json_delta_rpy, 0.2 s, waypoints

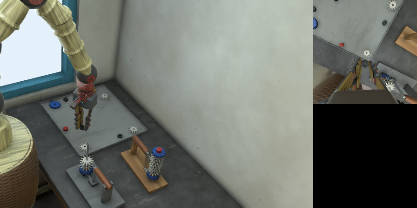R 416 -1 155, 0 1 -100, 53 -85 -1, 22. Base. Camera -175 -1085 1295, 53 58 -62, 81 -56 17

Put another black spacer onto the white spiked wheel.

{"arm": {"position": {"x": -7.6, "y": -45.4, "z": 29.8}, "rotation": {"roll": -0.6, "pitch": 0.3, "yaw": 1.1}, "grip": 0.00}, "base": {"forward": -0.1, "left": 0.0, "turn_left": 0.0}}
